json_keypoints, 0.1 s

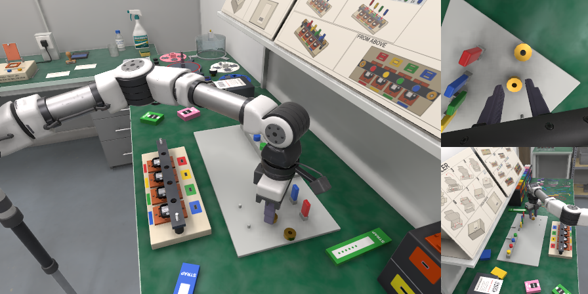R 820 -227 41, 1 0 -100, -71 -70 -1, 35. Base. Camera 601 -566 506, 23 77 -59, 95 -30 -2
{"arm": {"points": [819.6, -227.0, 160.8, 839.8, -207.3, 41.0, 800.7, -245.9, 40.7]}, "base": [0.0, 0.0, 0.000]}

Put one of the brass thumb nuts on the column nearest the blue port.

{"arm": {"points": [819.4, -227.5, 148.5, 839.9, -207.9, 28.7, 800.7, -246.5, 28.3]}}
